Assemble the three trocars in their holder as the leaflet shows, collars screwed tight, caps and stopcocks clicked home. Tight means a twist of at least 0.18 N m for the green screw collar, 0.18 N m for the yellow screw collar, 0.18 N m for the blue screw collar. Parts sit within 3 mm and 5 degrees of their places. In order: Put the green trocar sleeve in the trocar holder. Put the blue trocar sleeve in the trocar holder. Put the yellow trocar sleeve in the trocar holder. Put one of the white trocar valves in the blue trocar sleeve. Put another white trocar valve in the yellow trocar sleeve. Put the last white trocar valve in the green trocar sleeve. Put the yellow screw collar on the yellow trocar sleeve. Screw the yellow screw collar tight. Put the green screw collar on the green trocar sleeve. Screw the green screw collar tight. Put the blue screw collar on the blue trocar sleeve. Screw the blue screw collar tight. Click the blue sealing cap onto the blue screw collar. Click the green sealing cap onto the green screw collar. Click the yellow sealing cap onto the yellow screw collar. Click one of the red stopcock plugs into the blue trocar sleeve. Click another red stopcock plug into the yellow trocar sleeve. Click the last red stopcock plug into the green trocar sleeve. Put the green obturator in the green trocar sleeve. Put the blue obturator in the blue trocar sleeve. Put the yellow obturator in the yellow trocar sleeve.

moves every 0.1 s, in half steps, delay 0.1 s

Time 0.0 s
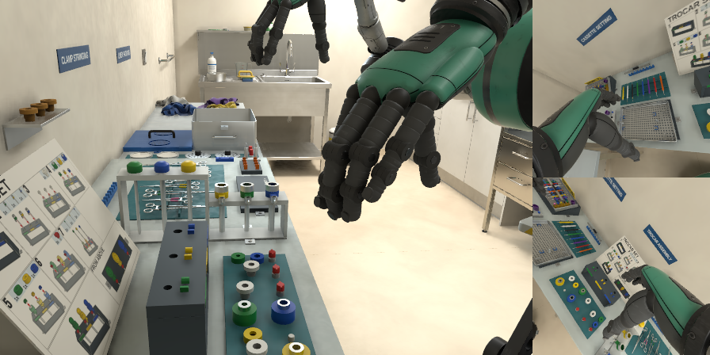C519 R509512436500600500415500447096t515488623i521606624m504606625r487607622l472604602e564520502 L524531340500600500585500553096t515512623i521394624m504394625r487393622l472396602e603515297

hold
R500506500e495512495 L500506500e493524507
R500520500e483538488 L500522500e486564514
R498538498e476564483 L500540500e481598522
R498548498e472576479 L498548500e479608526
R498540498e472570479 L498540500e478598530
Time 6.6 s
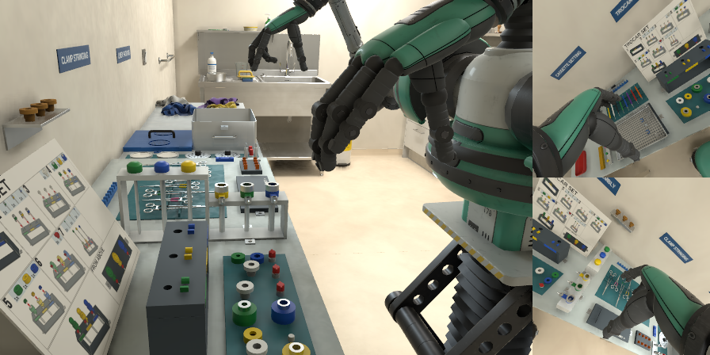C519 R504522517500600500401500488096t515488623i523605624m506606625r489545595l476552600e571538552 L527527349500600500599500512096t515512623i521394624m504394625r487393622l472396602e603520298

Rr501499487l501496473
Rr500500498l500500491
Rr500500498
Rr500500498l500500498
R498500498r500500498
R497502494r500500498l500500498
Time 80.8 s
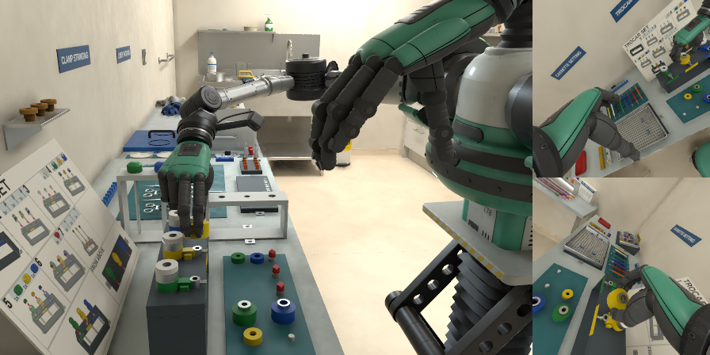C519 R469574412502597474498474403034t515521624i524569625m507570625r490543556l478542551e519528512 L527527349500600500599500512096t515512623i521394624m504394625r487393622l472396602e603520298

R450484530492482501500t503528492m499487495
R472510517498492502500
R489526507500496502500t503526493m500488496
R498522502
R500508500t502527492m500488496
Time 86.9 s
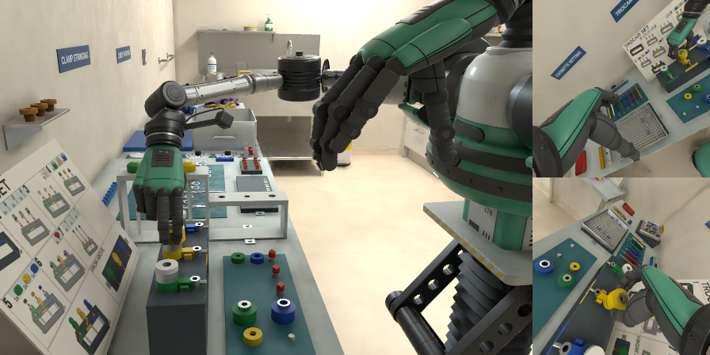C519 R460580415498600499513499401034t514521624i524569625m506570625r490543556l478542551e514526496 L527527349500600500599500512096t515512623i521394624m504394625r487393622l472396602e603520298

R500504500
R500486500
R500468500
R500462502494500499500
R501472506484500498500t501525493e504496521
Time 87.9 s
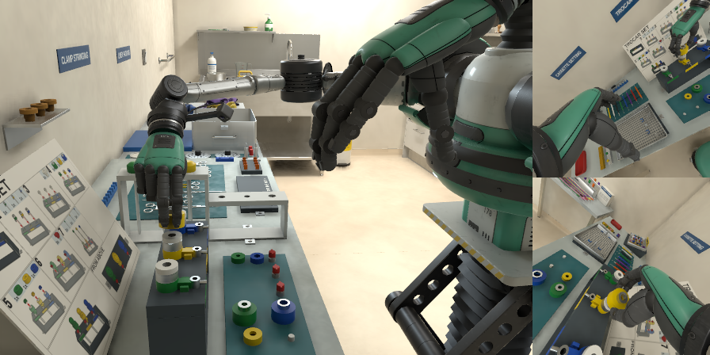C519 R460574416500598478512478403034t515521624i524569626m506570625r490543556l478542551e516530504 L527527349500600500599500512096t515512623i521394624m504394625r487393622l472396602e603520298

Rt502523494i498488496
Rt502522495i498489497
Rm500490497
Rt502525493i498488497m500489496
Rt503526493
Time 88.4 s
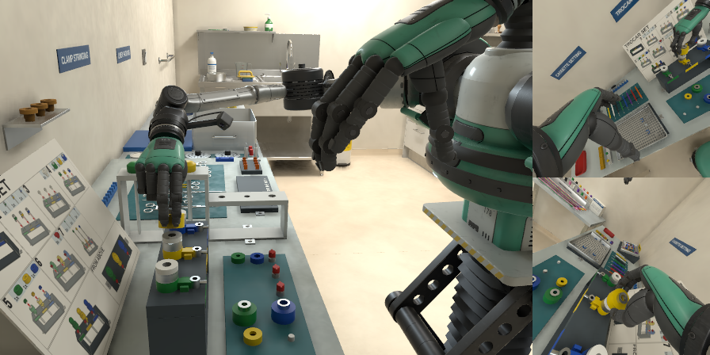C519 R460575417502595469511469406034t515520625i524569625m506570625r490543556l478542551e518534506 L527527349500600500599500512096t515512623i521394624m504394625r487393622l472396602e603520298

R500502500500498500500
R500506500500496502500t503528492i498486496m500488495
R500512498500496502500
R500512498
R500510496502498500500t502529491m500487496
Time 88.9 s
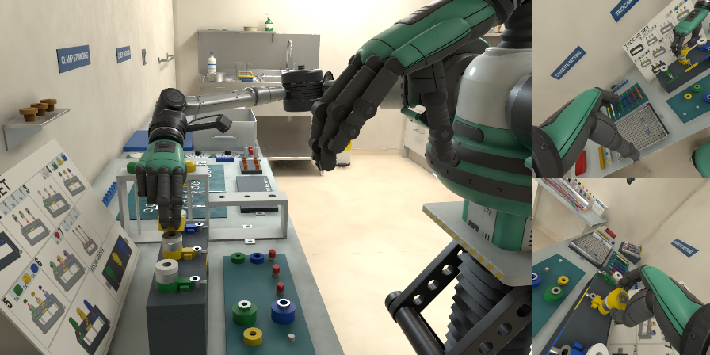C519 R460577417501595469513469406034t515521624i524569625m506570625r490543556l478542551e517534506 L527527349500600500599500512096t515512623i521394624m504394625r487393622l472396602e603520298

R501506494t503530491i498485496
R501506490510500501500
R501506490520500502500m500486495
R501504490526500503500t502528492i498486496m500487495
R500504496526500503500t502526493m500488496
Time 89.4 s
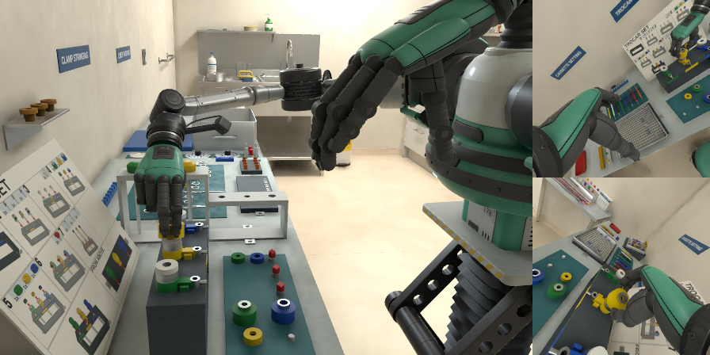C519 R460579415501597478514478403034t515521624i524569626m507570625r490543556l478542551e516533503 L527527349500600500599500512096t515512623i521394624m504394625r487393622l472396602e603520298

R500504500520500504500t502525493i498487496e494472485
R500506502512500503500t502524493m499489496
R502504500506500501500t502524494i498488497
R503506494508500501500t502525493
R501504492512502501500t503528492i498486496m500487495
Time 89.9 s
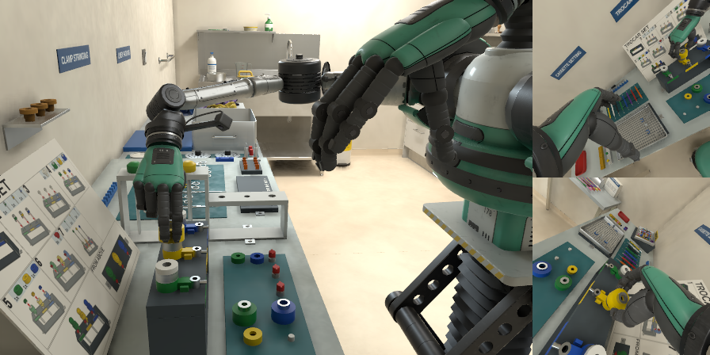C519 R460580415499600491514491401034t515521624i524569625m506570625r490543556l478542551e515528499 L527527349500600500599500512096t515512623i521394624m504394625r487393622l472396602e603520298

R501506494516500502500
R500504498512500501500
hold
hold
hold
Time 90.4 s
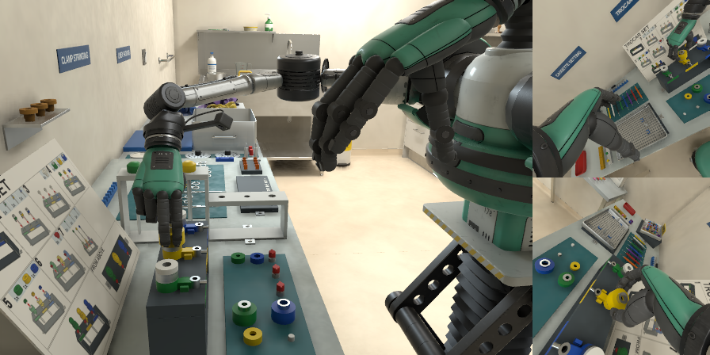C519 R460581415498600499514500401034t515521624i524569625m507570625r490543556l478542551e514526496 L527527349500600500599500512096t515512623i521394624m504394625r487393622l472396602e603520298

hold
hold
R500502500
hold
R502502500
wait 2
R500502502500540498500
R500502504500582496500e514454552
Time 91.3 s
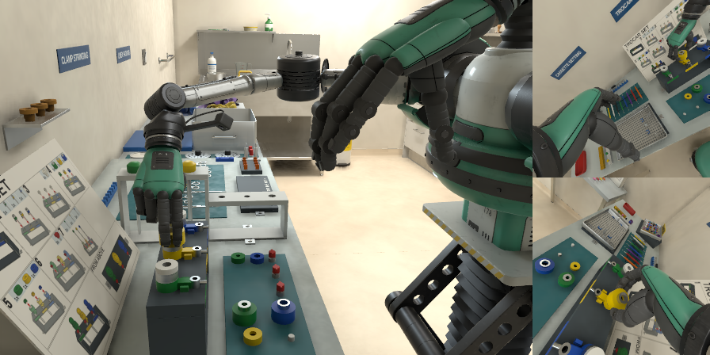C519 R460581415498600499514499401034t515521624i524569625m507570625r490543556l478542551e514526496 L527527349500600500599500512096t515512623i521394624m504394625r487393622l472396602e603520298

R502502504500596496500t503529491
R502502504498586498500i498485496e515426524 Le498500500
R502502502498576500500m499486495
R502502502500574500500t504530491m499485495
R502502502500574500500t504529491e507444477
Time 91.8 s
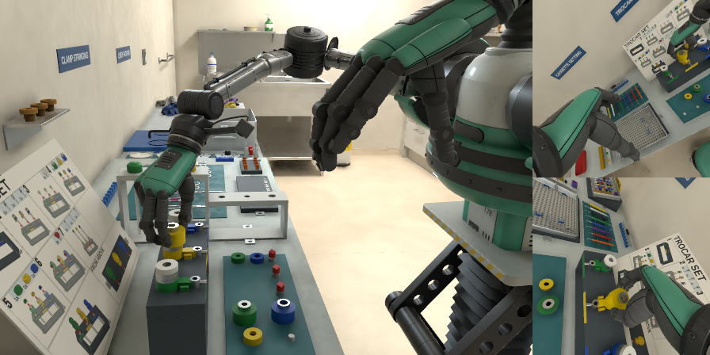C519 R460581415500600499447499415034t515522624i524569625m507571625r490543556l478542551e517512504 L527527349500600500599500512096t515512623i521394624m504394625r487393622l472396602e603520298

R502502502500574500500e498482480
R502502500500576500500t503528492m500486495e491518487
R500502500500590500500e485526470
R500502500500610500500t503526493i497485496
R500502500502622500500
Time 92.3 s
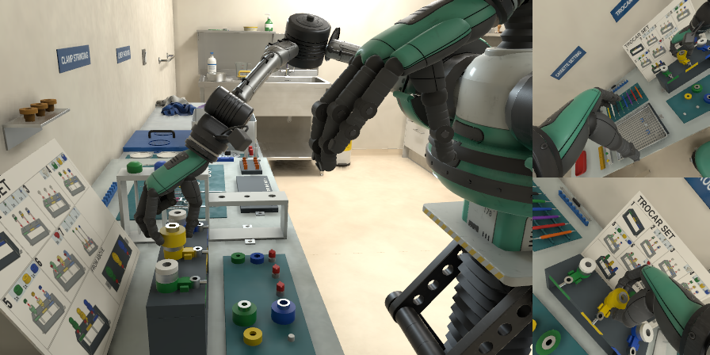C519 R460581415500600498406500467034t515522624i524569625m507571625r490543556l478542551e517508499 L527527349500600500599500512096t515512623i521394624m504394625r487393622l472396602e603520298

R500502498502626500500t503526493i497486496m499487496e487508390
R500502500502626500500
R500502500500626500500e500528381
R500502500500622500500
R500500496500618500500t504528492e513570389
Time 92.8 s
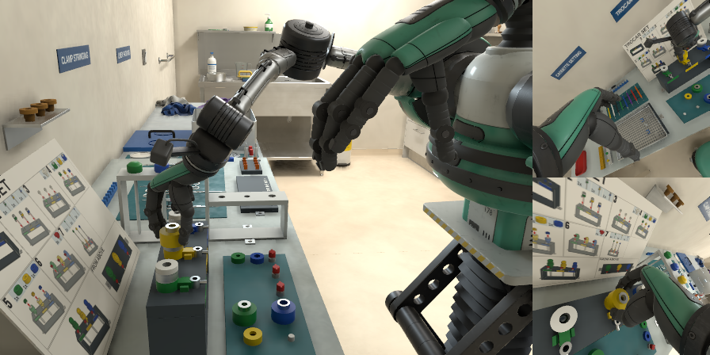C519 R460581415499600498426500567034t515521624i523569625m507570625r490543556l478542551e514512473 L527527349500600500599500512096t515512623i521394624m504394625r487393622l472396602e603520298

R502500498500588498500
R504504500502544498500
R502502500502512500500
hold
Rt503527492
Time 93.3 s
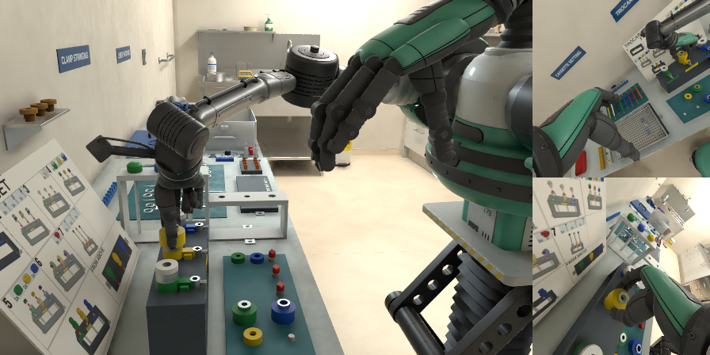C519 R460582415499600500478500597034t516521624i523569625m507570625r490543556l478542551e517522457 L527527349500600500599500512096t515512623i521394624m504394625r487393622l472396602e603520298

Rt501513497i499493498m500494498e500510504
R500502498500498500500t499500500i500501500m500501500
R500502500500494500500t500499500
R500502500500490500500t500498500i500501500m500501500e496508516
R500502500500476500500t500498500i500502500m500502500e490510529
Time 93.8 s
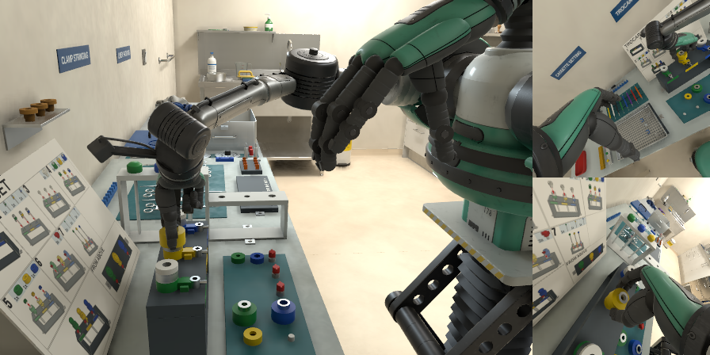C519 R460582415499600500476500597037t516519625i523571625m507572625r490543556l478542551e517523458 L527527349500600500599500512096t515512623i521394624m504394625r487393622l472396602e603520298

R500500500500458500500t500497500i500503500m500503500
R500498500500432500500t500495500i500508500m500508500r500499502l500500502
R500498502500408500500t499496500i500506500m500505500r500498506l501498505
R502498502500392500500t499498500r500498504l500499503
R502500502500388500500r500498506l501498505
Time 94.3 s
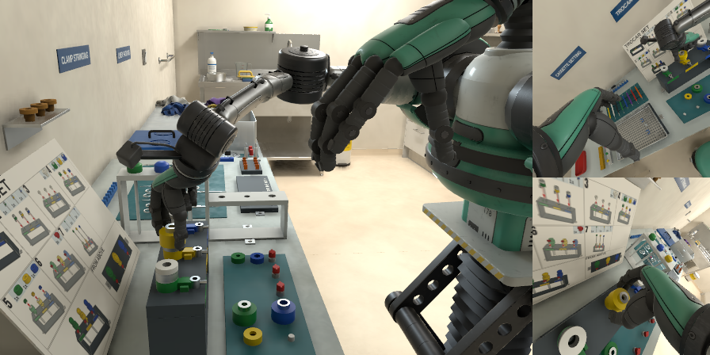C519 R460582414499600500435500576049t516515624i523578625m507579625r490542558l478541553e513522472 L527527349500600500599500512096t515512623i521394624m504394625r487393622l472396602e603520298

R502500500498388500500r500499505l500499504
R502500500498388498500t500501500
R502498500500388498500e517496593
R502500502500388500500r500500501l501500501
R500500502498394500500r500500501
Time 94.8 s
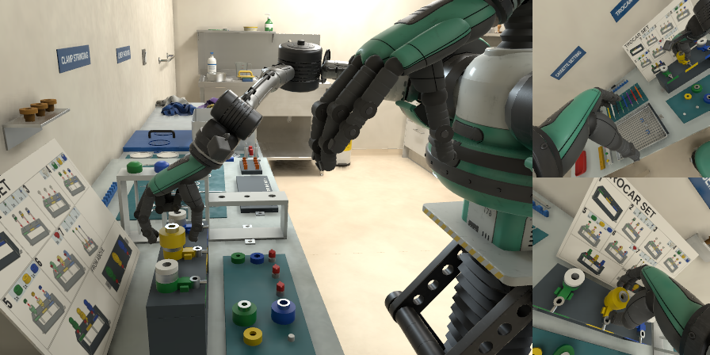C519 R461582415500600500401500487049t515515625i523579625m507579625r490540565l478539559e515520498 L527527349500600500599500512096t515512623i521394624m504394625r487393622l472396602e603520298

R498500502498402500500
R498498500498408500500
R498498500498412500500
R498500500498414498500
R498500500498410498500
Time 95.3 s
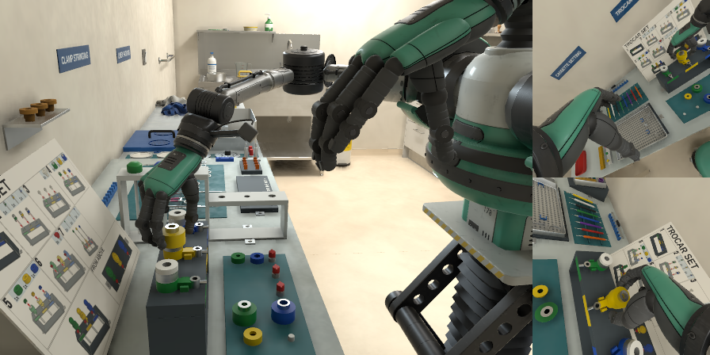C519 R461582415499600500445500416049t515515625i523579625m507579625r490540566l479539559e517525507 L527527349500600500599500512096t515512623i521394624m504394625r487393622l472396602e604520298

R498500500500402500500
R500500500498412500500
R500500498498450500500
hold
R502500502500498502500
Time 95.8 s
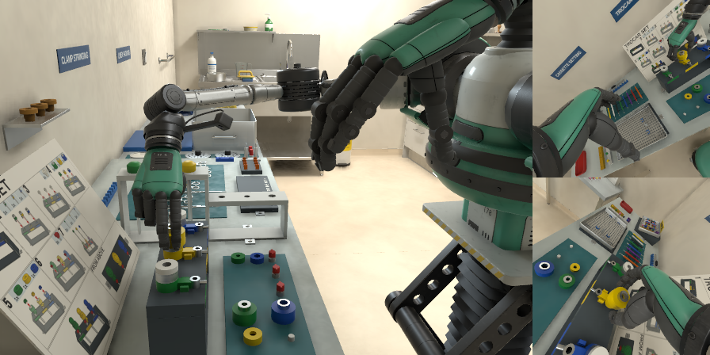C519 R460582415501600499511499401049t515515625i523579625m507579625r490540566l479539559e515533496 L526527349500600500599500512096t515512623i521394624m504394625r487393622l472396602e603520298

hold
R500500502
hold
Rt500505500i500495500m500495500
hold
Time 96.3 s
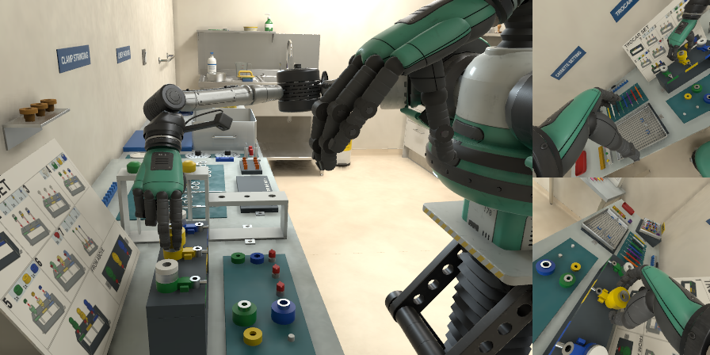C519 R460582415500600499512499401049t515515625i523579625m507579625r490540566l479539559e515533496 L527527349500600500599500512096t515512623i521394624m504394625r487393622l472396602e603520298

R500500500502502500500t500505500i500495500m500495500
R500500500502504500500i500499500m499499500
R500498500500512500500t501519496i499491498m499491498r500500498l500500499
R500498502500524500500t503533489i499484496m499485495r500500497l500500497
R500498502500544500500t503532489i499483496m500484495
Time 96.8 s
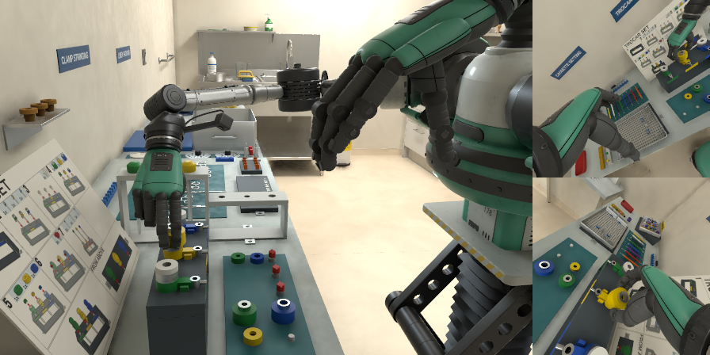C519 R460582415500600500509500400037t515522624i523573625m506573625r490540566l479539559e515533496 L527527349500600500599500512096t515512623i521394624m504394625r487393622l472396602e603520298

R500498500500568500500t503528491r500500497
R502498500500586500500t502522494i498487497m500488496r500500497l501501498
R502498498498592500500t502516496i498491498m500491497l501501498
R502500498498592500500t502511498i498493499m500494499r500500497l501501498
R502500498500594500500t502506499i499496500m500496500l500500498
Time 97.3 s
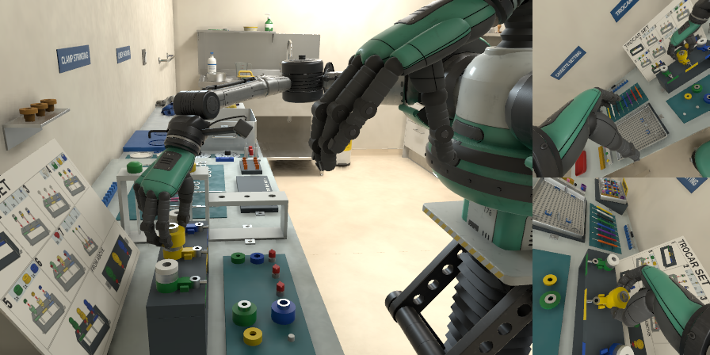C519 R460582415500600500452500412034t515523624i524572625m506572625r490540561l479540555e517528506 L527527349500600500599500512096t515512623i521394624m504394625r487393622l472396602e603520298

R500498500500598500500t502505499m500497499r500501497l500500498
R500500500500602500500t502504499i499497499m500497499
R500500498500610500500t501503499i499497499m500498499r500502500
R498500498500616500500t501503500i499498500r500501502l500500501
R498500498502618500500t501506500i499497500m500497500l500500502e482502399
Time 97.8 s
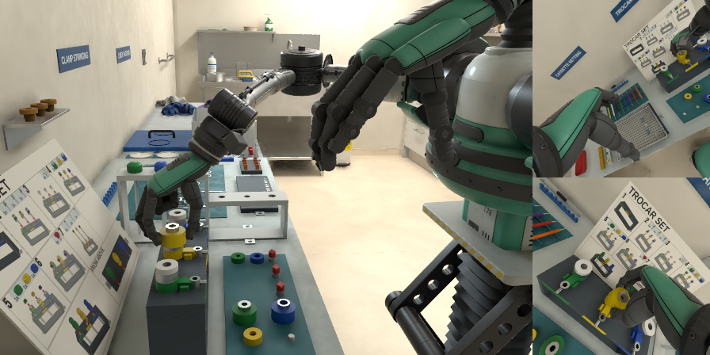C519 R460582415500600498402500480036t515521624i524572625m506572625r490541558l479540553e515524500 L527527349500600500599500512096t515512623i521394624m504394625r487393622l472396602e603520298

R500500498502620498500t501511498i499495499m500495499l500500501
R500498500502620498500t502514497i499494499m500494499r499500499l500501499
R500500500500620498500t502510498i499496499m500496499r499501497l500501498e504516380
R502500500500616498500t502507499m500497499
R502500500502608498500t502504499i500498499m500498499r500500499
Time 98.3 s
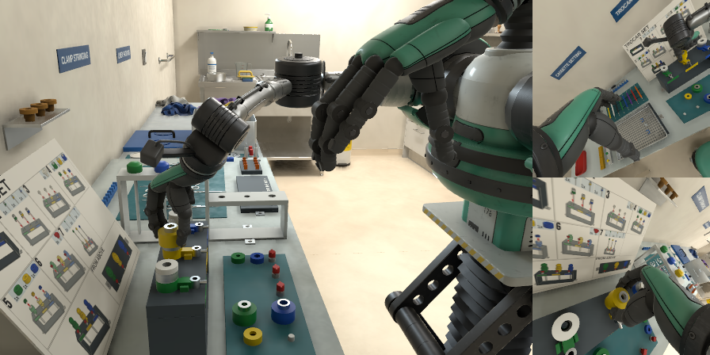C519 R460582415499600498432500574035t515522624i524572625m506572625r490542559l478541553e513527474 L527527349500600500599500512096t515512623i521394624m504394625r487393622l472396602e603520298

R504500500502574498500t501503500i500498500r500499501l501499501
R504500498500534498500m500499500r500499502l501499502
Rt501507499i499496499m500497499
Rt501509498m500496499r500501500l500501500
Rt501506499i499497499m500497499r500501499
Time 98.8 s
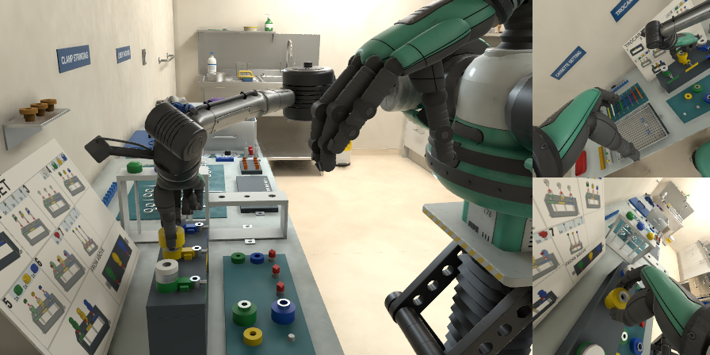C519 R460582415499600499480500598037t515521625i524572626m506573625r490542559l479540554e517529457 L527527349500600500599500512096t515512623i521394624m504394625r487393622l472396602e603520298

Rl500500499
Rt501508499i499495500m500496499
R500498500t501511498i499494499m500495499r500500498l500500499
hold
Rt501508499i500495499m500496499l500501499
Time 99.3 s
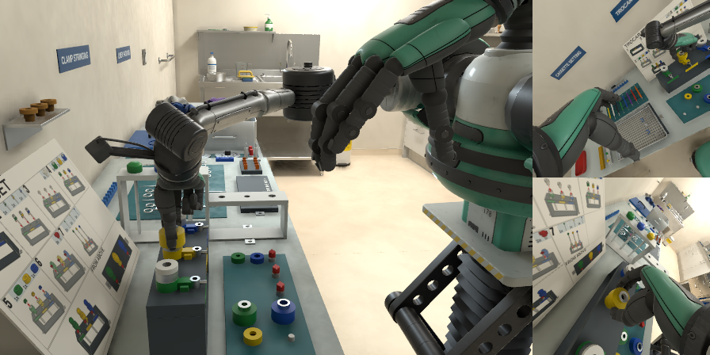C519 R460582415499600499479501598036t515522624i523572625m506572625r490542558l478541552e517529457 L527527349500600500599500512096t515512623i521394624m504394625r487393622l472396602e603520298

Rt501506499i500497499m500497499
Rt501505499l501500500
Rt501503500i499498500m500498500
R502498500500498500500t500501500i500499500m500499500l500499500
R500498500500490500500t500499500i500501500m500501500l499500500
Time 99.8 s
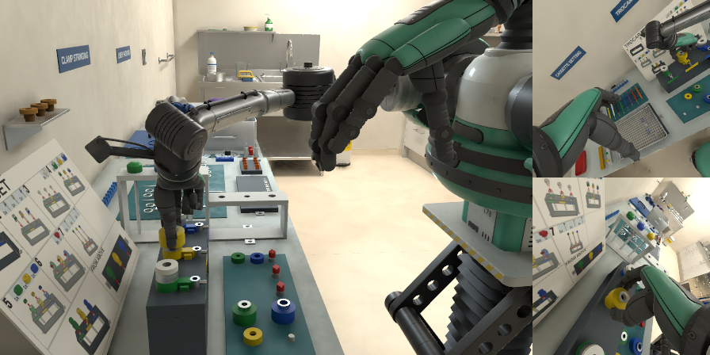C519 R460582415499600499479501598037t515521625i524572625m506573625r490542557l478541552e517529457 L527527349500600500599500512096t515512623i521394624m504394625r487393622l472396602e603520298

R500498500500478500500t500499500i500501500m500502500
R500498500500456500500t500498500i500502500m500503500
R502498502500422500500t500498500i500503500m500503500e480482582
R502500502500396500500t500495500i500505500m500505500r500500502l501499502
R502500502500386500500m500503500l501500503
